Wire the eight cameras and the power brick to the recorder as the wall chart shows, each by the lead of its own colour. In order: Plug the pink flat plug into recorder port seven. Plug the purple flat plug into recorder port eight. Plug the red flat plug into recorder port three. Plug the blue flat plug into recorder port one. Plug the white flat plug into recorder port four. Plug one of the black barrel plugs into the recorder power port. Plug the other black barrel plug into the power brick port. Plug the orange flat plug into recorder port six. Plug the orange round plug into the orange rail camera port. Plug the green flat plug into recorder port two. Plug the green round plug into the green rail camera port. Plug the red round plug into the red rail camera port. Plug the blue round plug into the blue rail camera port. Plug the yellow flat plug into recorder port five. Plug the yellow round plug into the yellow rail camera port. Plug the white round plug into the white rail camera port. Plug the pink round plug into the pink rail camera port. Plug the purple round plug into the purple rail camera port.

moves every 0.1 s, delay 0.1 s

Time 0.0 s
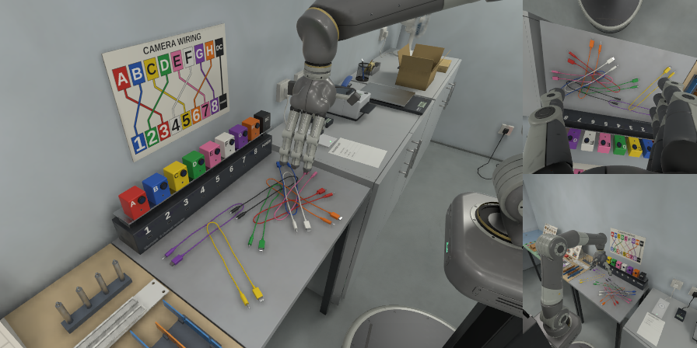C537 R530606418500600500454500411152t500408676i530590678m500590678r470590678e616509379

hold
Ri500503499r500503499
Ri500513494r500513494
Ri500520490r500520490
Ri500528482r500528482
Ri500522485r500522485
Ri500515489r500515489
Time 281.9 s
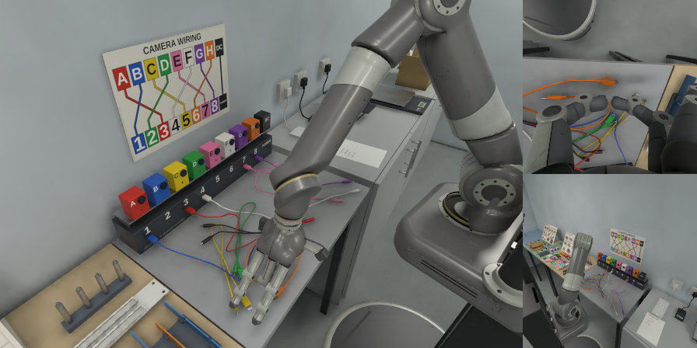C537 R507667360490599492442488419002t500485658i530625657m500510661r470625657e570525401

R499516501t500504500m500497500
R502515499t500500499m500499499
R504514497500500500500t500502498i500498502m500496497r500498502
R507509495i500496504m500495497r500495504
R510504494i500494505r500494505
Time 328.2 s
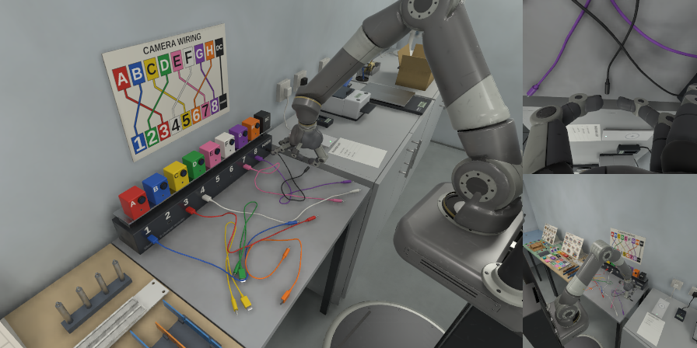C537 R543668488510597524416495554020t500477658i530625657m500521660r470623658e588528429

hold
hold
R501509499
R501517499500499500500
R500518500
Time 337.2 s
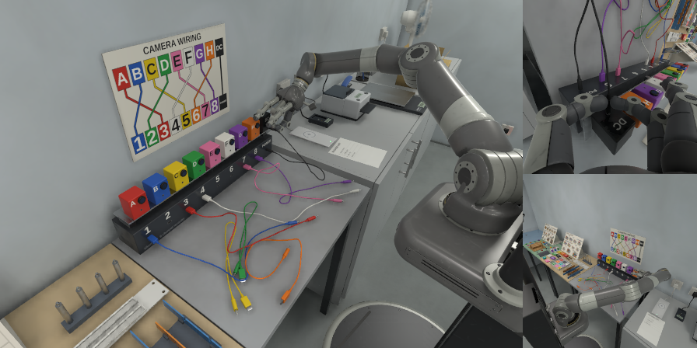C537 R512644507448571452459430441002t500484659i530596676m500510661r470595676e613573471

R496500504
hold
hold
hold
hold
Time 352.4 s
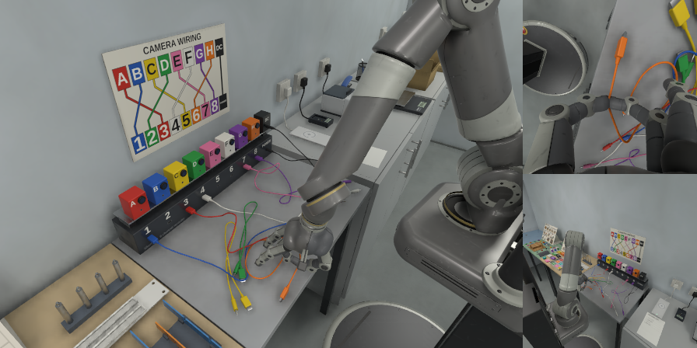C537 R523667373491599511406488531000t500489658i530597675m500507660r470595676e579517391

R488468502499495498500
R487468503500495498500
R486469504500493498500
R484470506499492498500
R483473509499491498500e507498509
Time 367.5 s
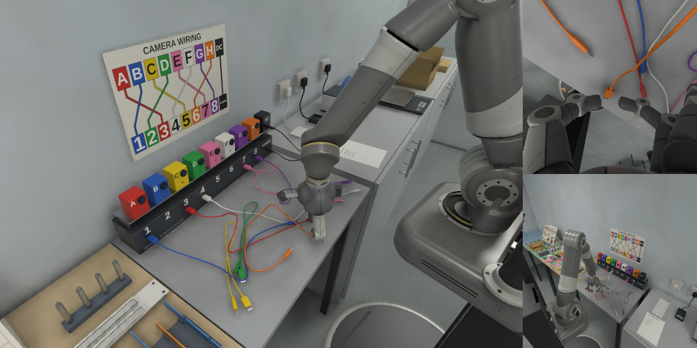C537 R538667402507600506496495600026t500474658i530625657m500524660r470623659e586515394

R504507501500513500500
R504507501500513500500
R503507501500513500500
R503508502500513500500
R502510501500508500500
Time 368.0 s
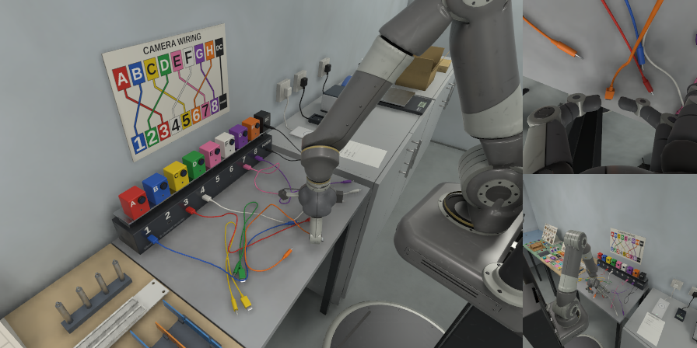C537 R539671403508600504522495598026t500474658i530625657m500524660r470623659e582516394

R501512500
R500511500
R500509500
R500506500
hold
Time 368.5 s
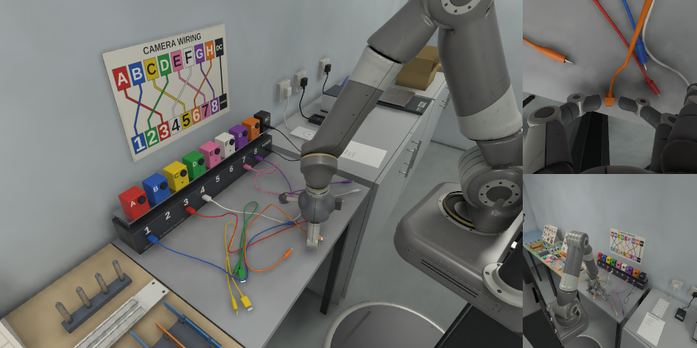C537 R540676403508600503526495596026t500474658i530625657m500524660r470623659e577519395

R500501500
Rt500504500m500496500r500502498
Rt500505500m500495500
hold
Rt500504500m500495500
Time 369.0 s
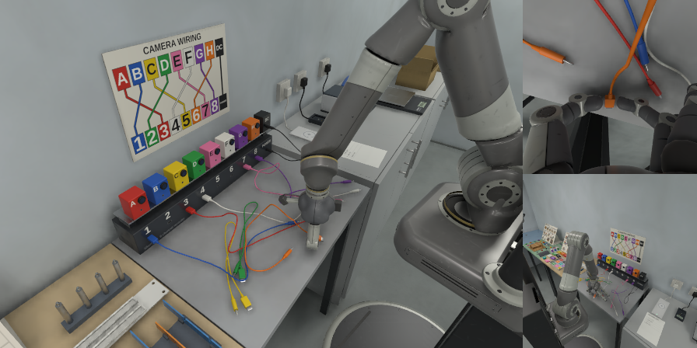C537 R540677403508600503526495596018t500478658i530625657m500520660r470622660e577519395

Rt500503500m500495500
Rt500503500m500495500
Rt500504500m500495500
Rm500495500
Rt500504499m500495500
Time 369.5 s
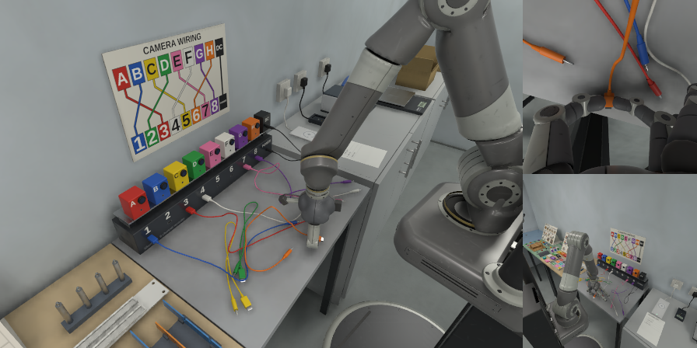C537 R540677403508600503526495596009t500482659i530625657m500514661r470622660e577519395

Rt500502498i500498502m500495497r500502498
Rt500505496i500493506m500490493r500498501
Rt500508494m500485490r500494505
Ri500493506m500486491r500492506
R500498500t500510494i500492506m500485492r500494505
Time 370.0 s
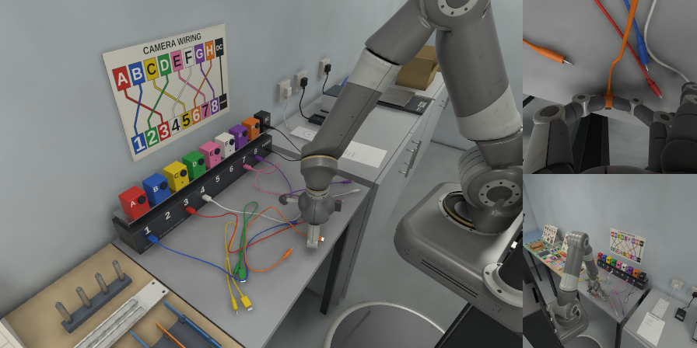C537 R540677403508600503526495596009t500481659i530618662m500513660r470614666e577519395

R500496500i500492506r500495503
R501493500i500492506r500498501
R501491500i500492505r500498501
R500487500i500493504r500494503
R500485500i500497502r500494504
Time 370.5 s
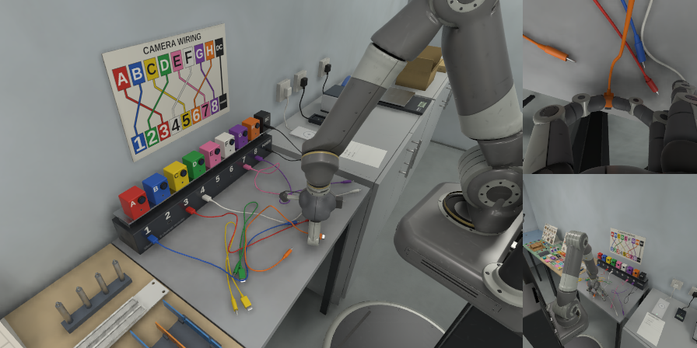C537 R540673403508600503526495596009t500481659i530606671m500513660r470608670e581517394

R500484500i500495503r500494504
R500483500i500495503r500494503
R500485500i500497501r500498501
R500489500i500499500
Ri500498501r500499500
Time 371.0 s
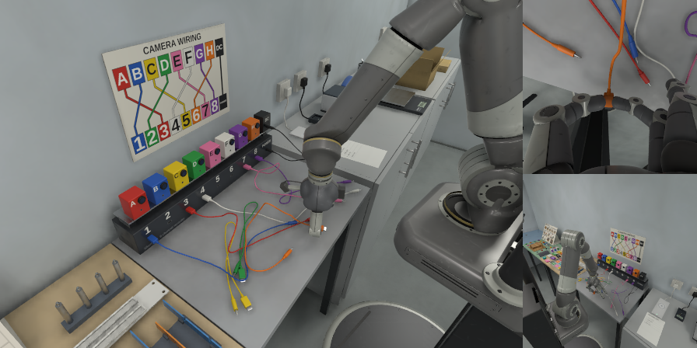C537 R540664403508600504526495596009t500481659i530602673m500513660r470601674e589513392

R500499500i500496502
hold
Rr500497501
R500499501500498500500t500512493m500482490
R501495505500491499500t500518489i500499500m500475483
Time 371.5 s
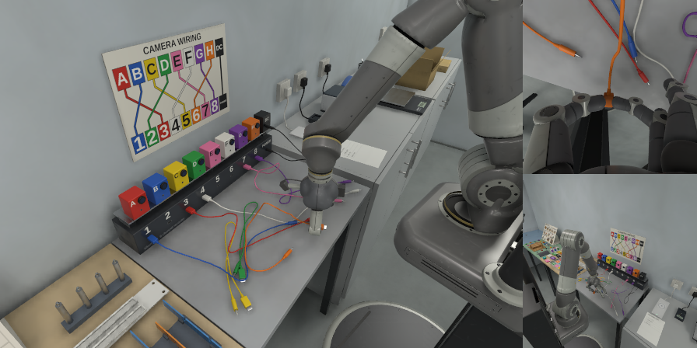C537 R540664403508600504525495597009t500481659i530598675m500513660r470597675e589513392

R501491509500484498500t500519488i500498500m500473481
R501488512500479497500i500498501r500499500
R500487514500476497500t500520487i500498501m500472481
R499488515500475497500r500499501
R498489515501474497500
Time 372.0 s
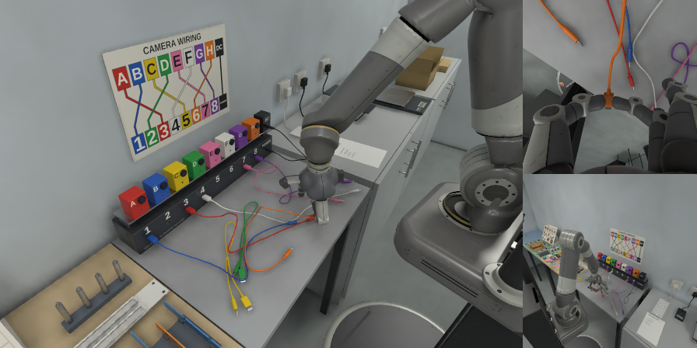C537 R540658410511599507484494599008t500481660i530595676m500513660r470595676e593512393

R496490515501474497500
R495490515501475498500
R494492515501475499500
R493494514501475499500
R491495514501475499500
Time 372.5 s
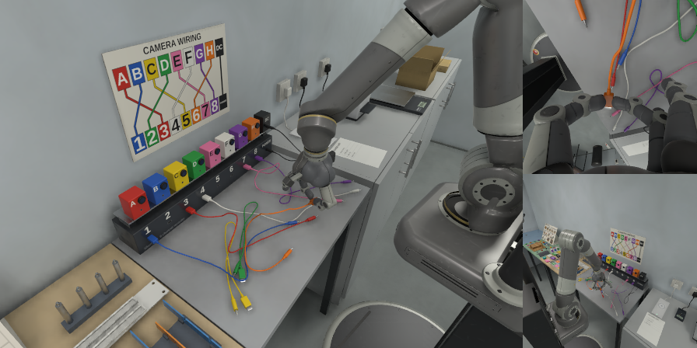C537 R537653418508599514438494579008t500481660i530595676m500513660r470595677e595511393

R490496514501475499500
R491496514501475500500
R491496514501474500500
R490496513501475500500
R489497513500475499500
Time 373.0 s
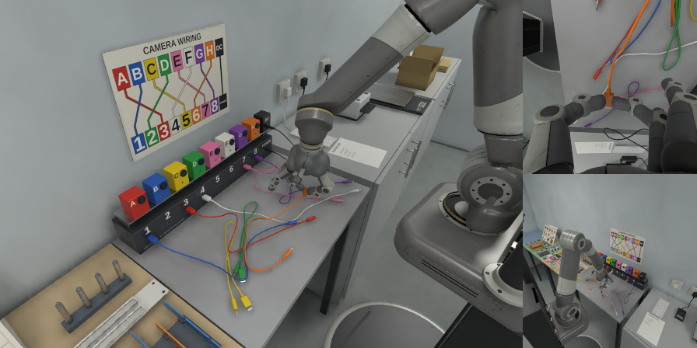C537 R531651427500598518406494535008t500481660i530595676m500513660r470595677e596511396

R488498513501475499500
R487499513501475500500
R483499514501474500500
R479500516501474501500
R476502516501475501500
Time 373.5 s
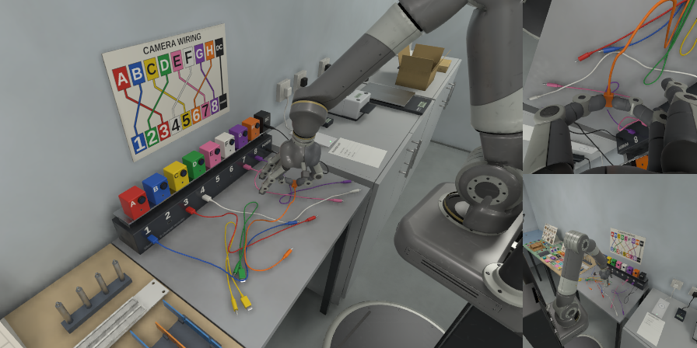C537 R522650434493598518401495490008t500481660i530595676m500513660r470595677e595513401

R475502515501475501500
R474503514501475501500
R474504514501475501500
R475504514501474501500
R475505514501475501500e494514528
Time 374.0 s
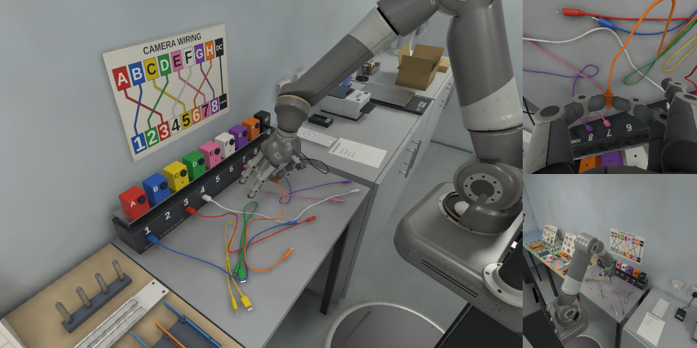C537 R507652442484598513418495444008t500481660i530595676m500513660r470595677e589519413

R474508516501477500500
R474512518501480500500
R475515519501484501500t500520486m500473482
R476517519501487501500
R479518520502489500500
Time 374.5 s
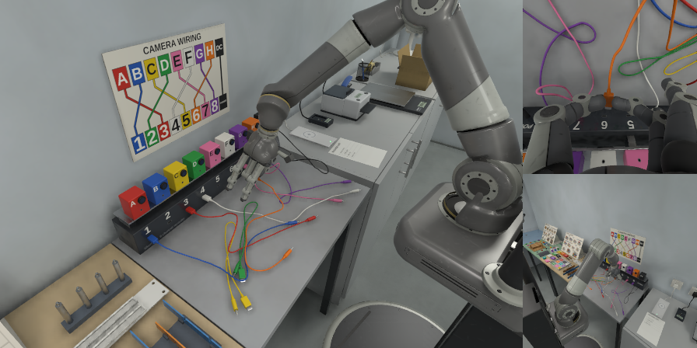C537 R493659451481598508443496418008t500481660i530595676m500513660r470595677e582530429

R481518519502491500500
R484516516503493499500
R487514515503495499500
R490511512503497499500
R493509510503498499500
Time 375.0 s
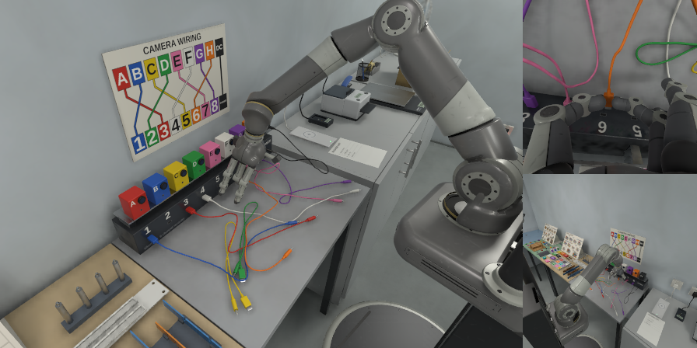C537 R485668460482598510454501411008t500481660i530595676m500513660r470595677e574541435

R496505506
hold
hold
hold
hold
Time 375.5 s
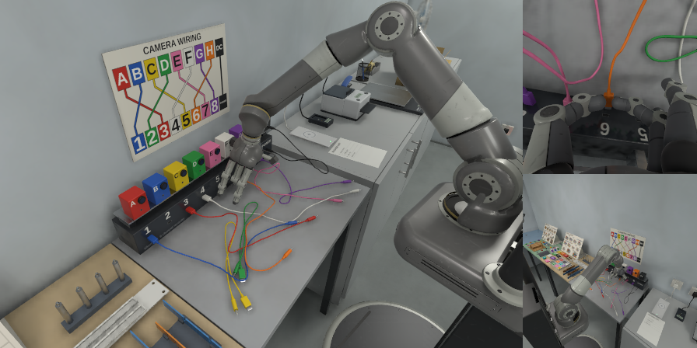C537 R484669462482598512455502411008t500481660i530595676m500513660r470595677e573542435

R496499503502500499500
R492499506503500498500
R492499506503500499500
R495500505
R496499503
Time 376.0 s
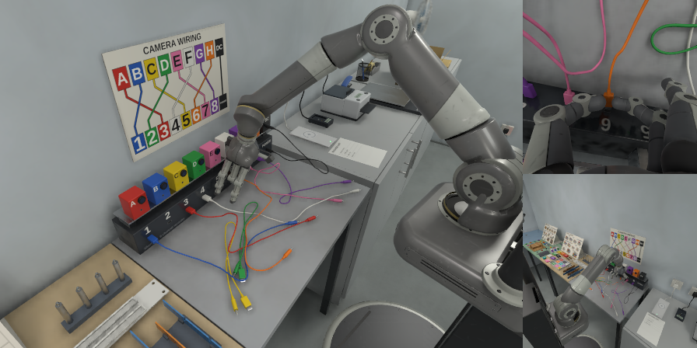C537 R481669464484598515455506411008t500481660i530595676m500513660r470595677e570544434

R496500502
R496500502
R496500503
R496500503
R495500504
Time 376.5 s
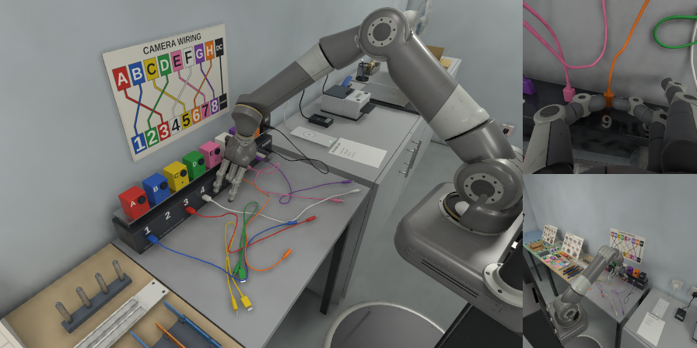C537 R479669465484598515455506411008t500481660i530595676m500513660r470595677e569545434

R494500505
R493500505
hold
hold
Rt500515491m500478487
Rt500505497m500492496
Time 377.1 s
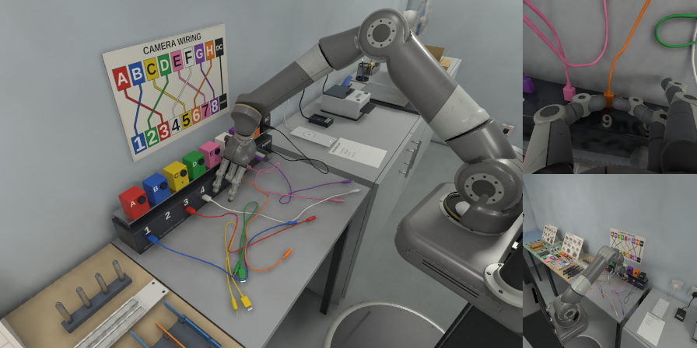C537 R479669465484598515455506411008t500481660i530595676m500513660r470595676e568546435

Rt500499500m500501500
Rt500498500m500502500
Rt500496500m500504500
Rt500495500m500505500
hold
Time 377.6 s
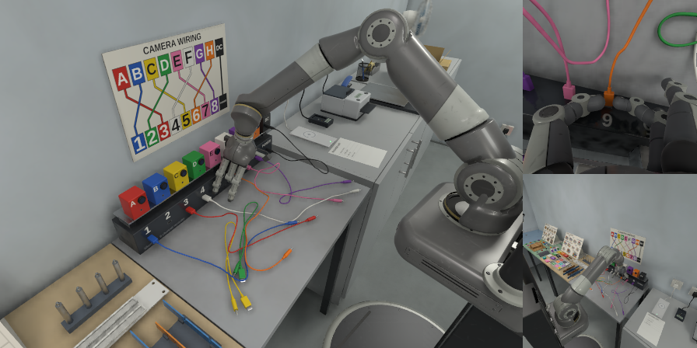C537 R478669466483597515457506410014t500478659i530595676m500516661r470596676e569546435

hold
R498499502498504501500
R507501497494508507500
R515502492491511512500
R515503493493509509500
